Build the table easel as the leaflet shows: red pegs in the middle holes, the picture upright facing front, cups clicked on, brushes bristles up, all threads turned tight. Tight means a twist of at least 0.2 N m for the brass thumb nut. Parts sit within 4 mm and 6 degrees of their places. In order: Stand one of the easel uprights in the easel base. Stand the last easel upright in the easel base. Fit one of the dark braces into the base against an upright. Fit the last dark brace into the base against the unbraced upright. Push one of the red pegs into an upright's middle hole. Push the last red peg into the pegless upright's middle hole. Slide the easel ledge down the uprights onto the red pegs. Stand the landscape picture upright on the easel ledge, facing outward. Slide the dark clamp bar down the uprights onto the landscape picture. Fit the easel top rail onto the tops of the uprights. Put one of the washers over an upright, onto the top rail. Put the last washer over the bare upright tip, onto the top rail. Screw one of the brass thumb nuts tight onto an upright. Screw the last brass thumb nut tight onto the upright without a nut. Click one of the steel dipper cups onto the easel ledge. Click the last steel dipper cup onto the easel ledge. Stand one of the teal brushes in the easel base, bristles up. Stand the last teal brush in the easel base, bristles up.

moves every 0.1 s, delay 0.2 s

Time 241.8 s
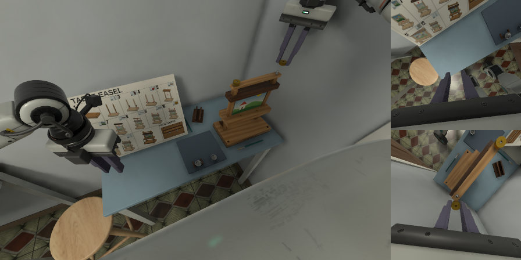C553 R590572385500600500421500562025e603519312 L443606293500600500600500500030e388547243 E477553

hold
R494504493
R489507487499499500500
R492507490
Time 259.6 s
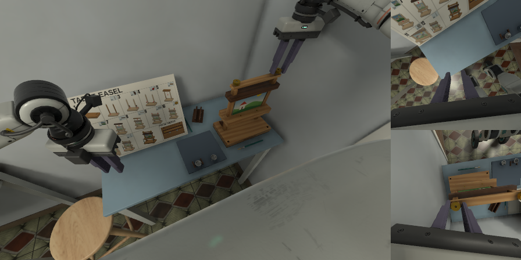C553 R587579382500600500400500490027e607523310 L443606293500600500600500500030e388547243 E477553

R500500500500512500500
R500500500500533500500e500496500
R500500500500548500500
R500500500500552500500
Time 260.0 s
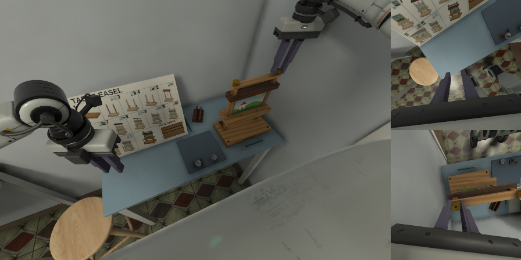C553 R587579382500600500400500498025e607523310 L443606293500600500600500500030e388547243 E477553

R500500500500553500500
R500500500500553500500
R500500500500553500500
R500500500499553500500
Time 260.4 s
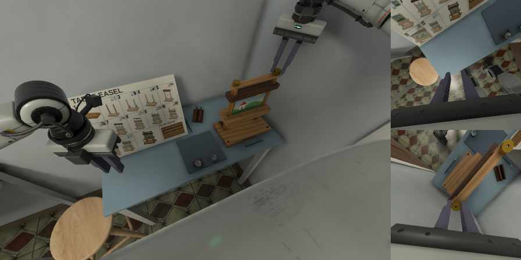C553 R587580382500600500427500568025e607523310 L443607293500600500600500500030e388547243 E477553

R500499500499553500500
R500499499500553500500e500497500
R500499499500552500500
R500499499500552500500
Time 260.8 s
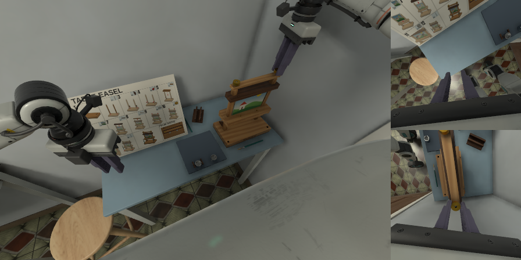C553 R587580382500600500500500600025e607523310 L443607293500600500600500500030e388547243 E477553

R500499500499553500500
R500499500499553500500
R500499499500553500500
R500499499500553500500
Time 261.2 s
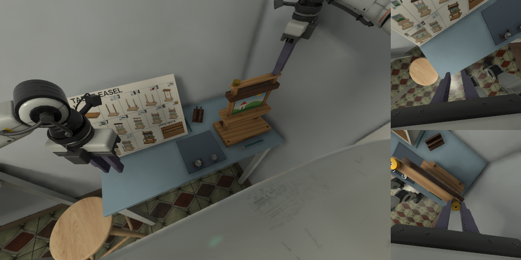C553 R587579382500600500572500569025e607522310 L443606293500600500600500500030e388547243 E477553

R500499499500553500500e500495499
R499499500500553500500
R499499500500540500500
R500499500500519500500
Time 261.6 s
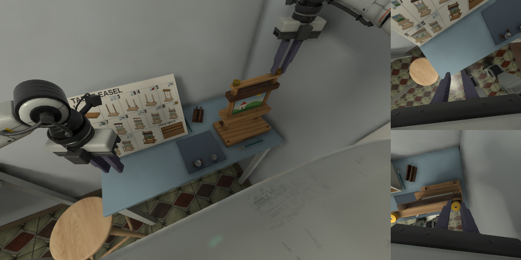C553 R587579382500600500600500495025e607521310 L443606293500600500600500500030e388547243 E477553

hold
hold
hold
hold
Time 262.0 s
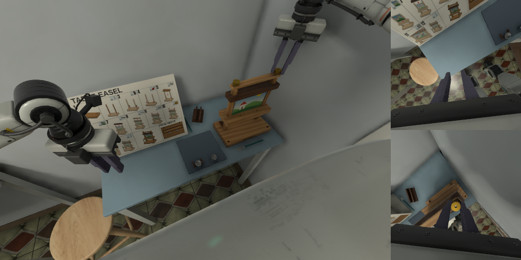C553 R587580382500600500591500459025e607521310 L443606293500600500600500500030e388547243 E477553

hold
R500498500
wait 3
R499498499500500500510
R499498499500500500508
hold
hold
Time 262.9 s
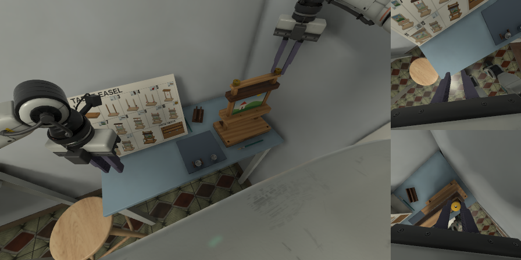C553 R587579382500600500591500459025e607521310 L443606293500600500600500500030e388547243 E477553

hold
hold
R501501500500488500500
R500501500500466500500
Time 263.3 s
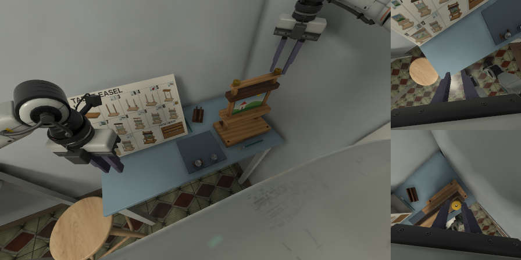C553 R587579382500600500591500459033e607521310 L443606293500600500600500500030e388547243 E477553

R500500500500452500500
R500500500500448500500
R500500500499447500500
R500500500499447500500
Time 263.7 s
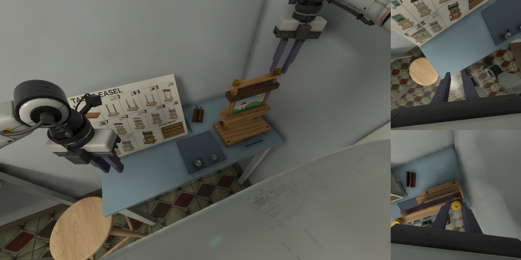C553 R587579382500600500600500502033e607521310 L443606293500600500600500500030e388547243 E477553

R500500500500447500500
R501500500500447500500
R500500500500448500500
R499500500500448500500e501497498
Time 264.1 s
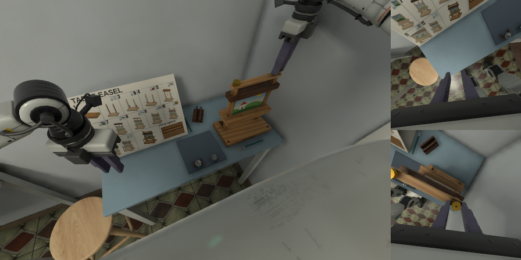C553 R587579382500600500567500574033e607522310 L443606293500600500600500500030e388547243 E477553

R500500500500447500500
R500500500500447500500
R500501500500447500500
R500500500500447500500
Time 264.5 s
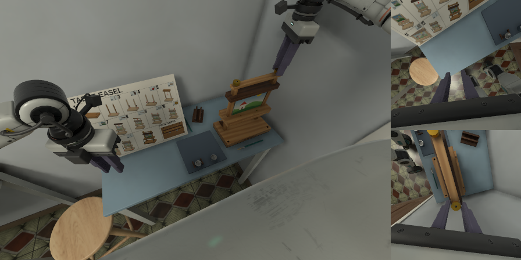C553 R587579382500600500492500600033e607522310 L443606293500600500600500500030e388547243 E477553

R500500500500448500500
R500500500500448500500
R501500500499447500500
R501500500499447500500
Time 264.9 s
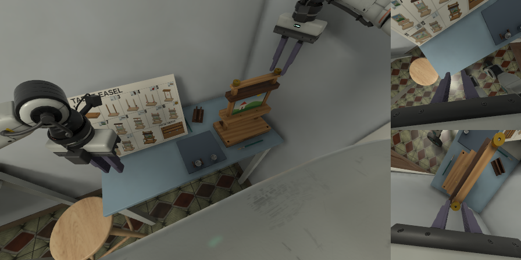C553 R587579382500600501422500563033e607522310 L443606293500600500600500500030e388547243 E477553

R499500500500459500500
R499500500501481500500
hold
hold
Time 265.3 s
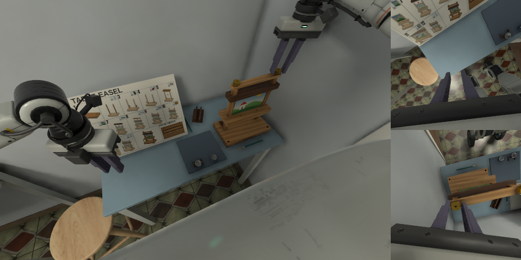C553 R587579382500600500400500494033e607523310 L443606293500600500600500500030e388547243 E477553

R500500500500501500467
hold
hold
hold
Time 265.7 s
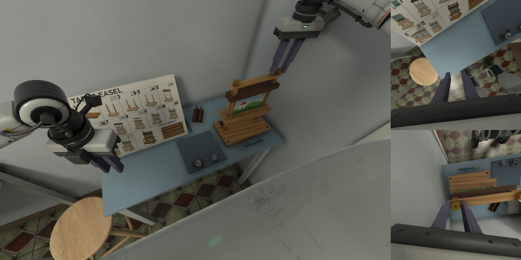C553 R587579382500600500400500490033e607523310 L443606293500600500600500500030e388547243 E477553

hold
hold
R500500500500512500500e499496501
R500500500500533500500
R500500500499548500500
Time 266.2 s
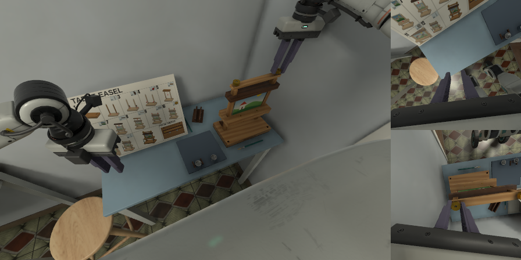C553 R587579382500600500400500490025e607523310 L443606293500600500600500500030e388547243 E477553

R500500500499552500500
R500500500500553500500
R500500499500553500500
R500499500500553500500
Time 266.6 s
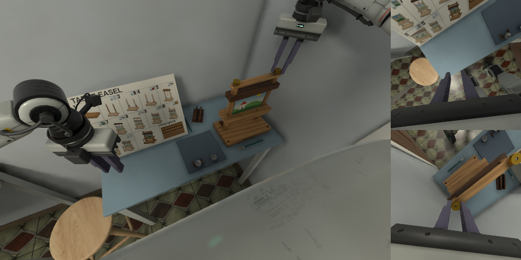C553 R587579382500600500415500552025e607522310 L443606293500600500600500500030e388547243 E477553

R500499500499552500500
R500499500499552500500e498496500
R500499499500553500500
R500499499500553500500
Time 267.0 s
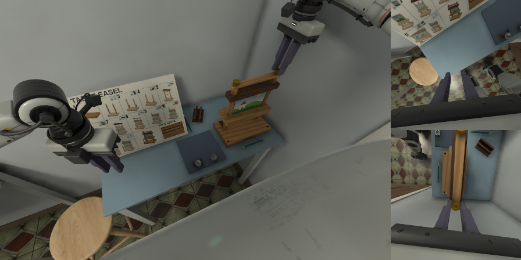C553 R587579382500600500479500598025e607522310 L443606293500600500600500500030e388547243 E477553

R500499500499553500500
R500499500499553500500
R500499499500553500500
R500499499500553500500
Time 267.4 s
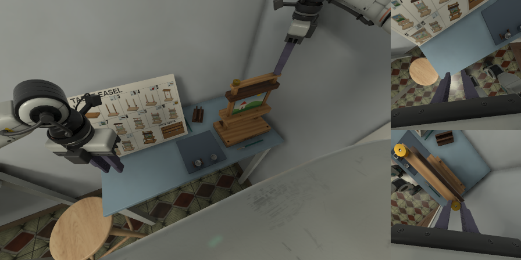C553 R587579382500600500557500582025e607522310 L443606293500600500600500500030e388547243 E477553

R500499499500553500500
R499499499500552500500e500496500
R500499500500552501500
R500499500500541501500
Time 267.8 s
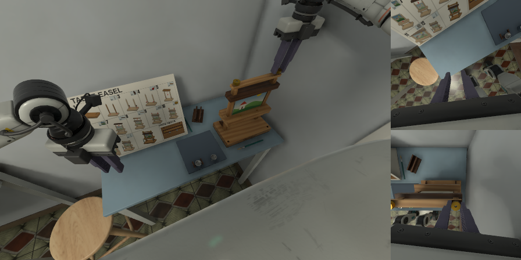C553 R587579382500600500599499515025e607522310 L443606293500600500600500500030e388547243 E477553

R499499500500519500500
hold
hold
R500499499500500501500
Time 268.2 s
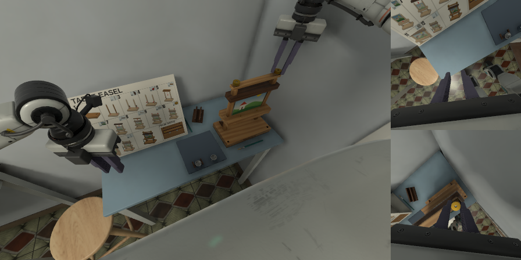C553 R587580382500600500591500459025e607522310 L443607293500600500600500500030e388547243 E477553

hold
hold
R499499500
R499499500500500500510
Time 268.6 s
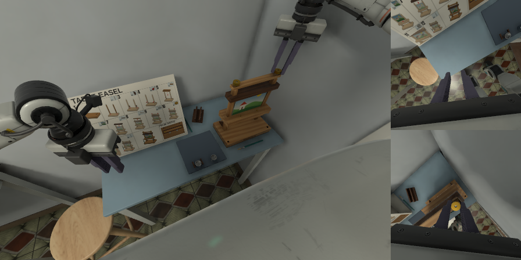C553 R587580382500600500591500459025e607522310 L443607293500600500600500500030e388547243 E477553

R499499500500500500508
hold
hold
hold
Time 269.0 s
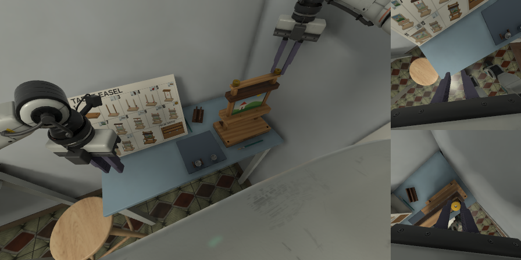C553 R587580382501600500591500459025e607522310 L443607293500600500600500500030e388547243 E477553

hold
R501501500500488500500
R501500500500467500500
R500500500500452500500
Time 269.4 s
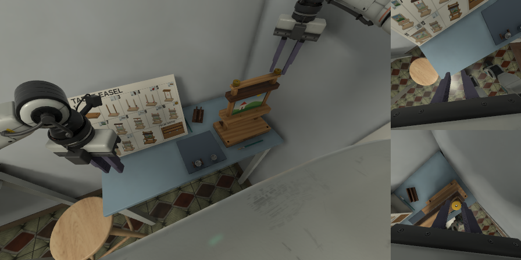C553 R587579382500600500591500459033e607522310 L443607293500600500600500500030e388547243 E477553

R500500500500448500500
R500500500500447500500
R500500500500447500500
R500500500500447500500
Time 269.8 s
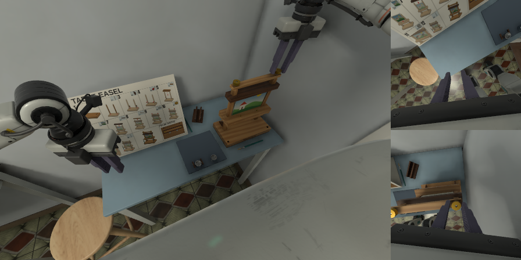C553 R587579382500600500598500522033e607522310 L443607293500600500600500500030e388547243 E477553

R500500500500447500500e499497501
R500500500500448500500
R500500500500448500500
R500501499500447500500
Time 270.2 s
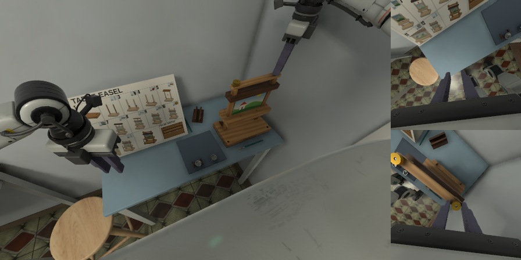C553 R587579382500600500551500586033e607522310 L443607293500600500600500500030e388547243 E477553

R500500500500447500500
R500499500500447500500
R500500500500447500500
R500500500500448499500
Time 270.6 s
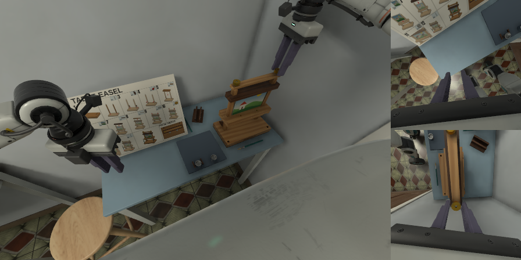C553 R587579382500600500472500596033e607522310 L443606293500600500600500500030e388547243 E477553

R500500500500448499500
R500500500500447500500e500498500
R500500500500447500500
R500500500500460500500
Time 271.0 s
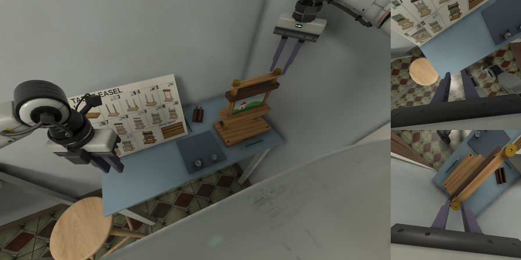C553 R587579382500600500411500546033e607523310 L443606293500600500600500500030e388547243 E477553

R500501500500481500500
hold
hold
R500500500500501500467
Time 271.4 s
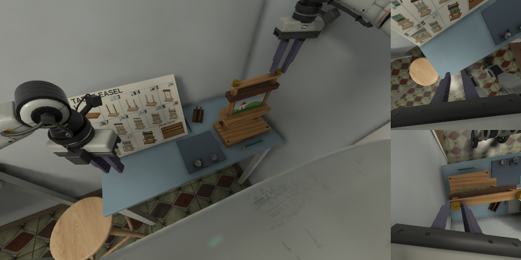C553 R587579382500600500400500491033e607523310 L443607293500600500600500500030e388547243 E477553

hold
hold
hold
hold
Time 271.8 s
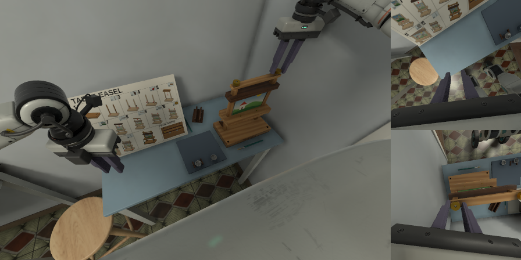C553 R587579382500600500400500490033e607523310 L443607293500600500600500500030e388547243 E477553

hold
R500500500500512500500
R500500500500533500500
R500500500500548500500
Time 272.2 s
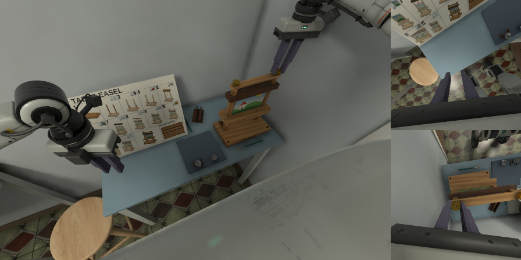C553 R587579382500600500400500493025e607523310 L443607293500600500600500500030e388547243 E477553

R500500500500552500500
R500500500499553500500e498495500
R500499500499553500500
R500499500500553500500
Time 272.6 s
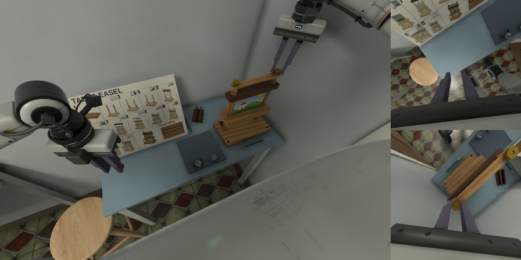C553 R587579382500600500420500560025e607523310 L443607293500600500600500500030e388547243 E477553

R500499499500553500500
R500499499500552500500
R500499500500552500500
R500499500499553500500
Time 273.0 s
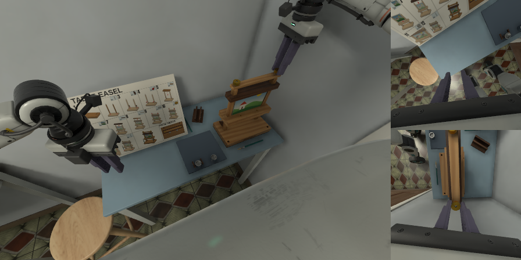C553 R587579382500600501489499599025e607522310 L443606293500600500600500500030e388547243 E477553

R500499499499553500500
R500499499500553500500
R500499499500553500500
R500499500500553500500
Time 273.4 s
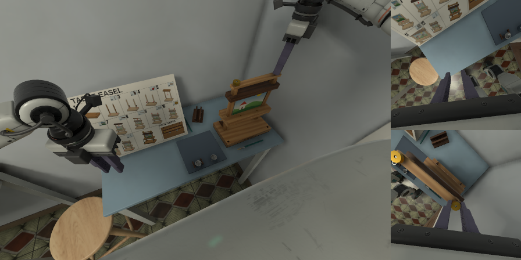C553 R587579382500600500565500576025e607522310 L443606293500600500600500500030e388547243 E477553

R499499500500553500500e499496500
R499499500500553500500
R500499500500552500500
R500499499500540501500
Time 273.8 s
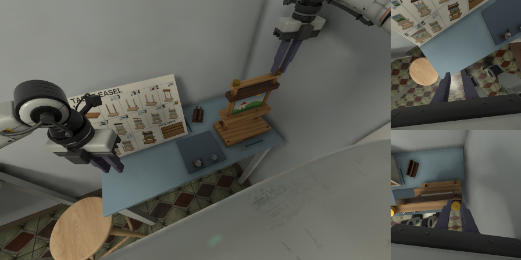C553 R587579382500600500600500505025e607522310 L443606293500600500600500500030e388547243 E477553

R500499499500519501500
R499499500500505500500
R499499500
hold
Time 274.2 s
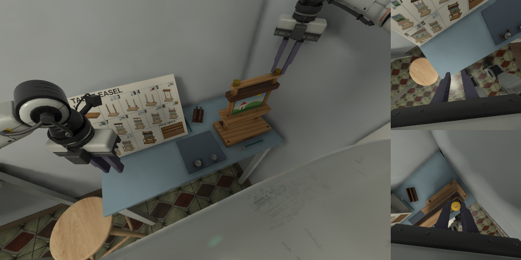C553 R587579382500600500591500459025e607522310 L443606293500600500600500500030e387547243 E477553

hold
R500499500500500501510
R500499500500500500508
hold
hold
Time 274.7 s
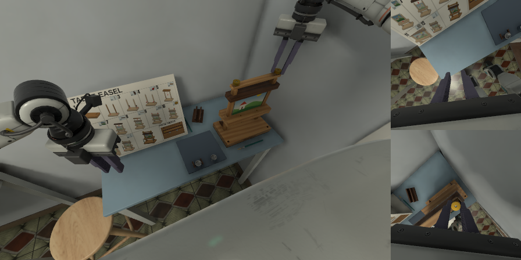C553 R587579382500600500591500459025e607522310 L443606293500600500600500500030e388547243 E477553

hold
hold
R500501500500488500500
R500500500500466500500
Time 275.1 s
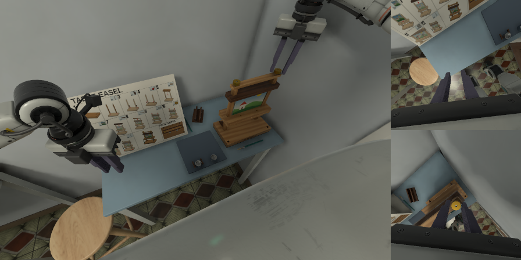C553 R587579382500600500591500459033e607521310 L443606293500600500600500500030e388547243 E477553

R500500500500452500500
R500500500500448500500
R500500500500447500500
R500500500500447500500
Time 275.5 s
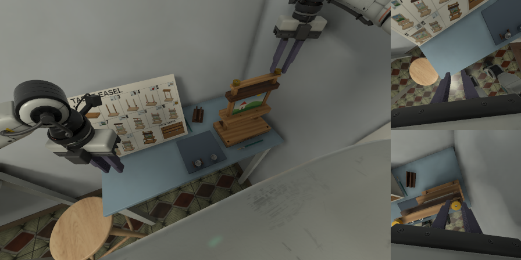C553 R587579382500600500600500502033e607522310 L443606293500600500600500500030e388547243 E477553

R500500500500447500500e500497500
R500500500500447500500
R500500500500447500500
R500501499499448500500
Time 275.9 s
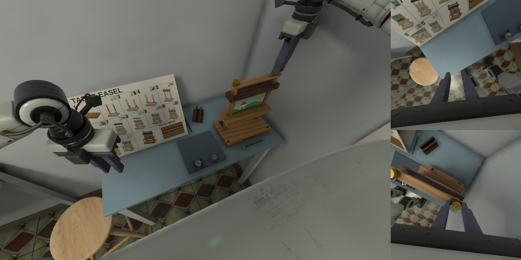C553 R587579382500600500567500574033e607522310 L443606293500600500600500500030e388547243 E477553

R500500500500448500500
R500499500500447500500
R500500500500447500500
R500500500500447500500
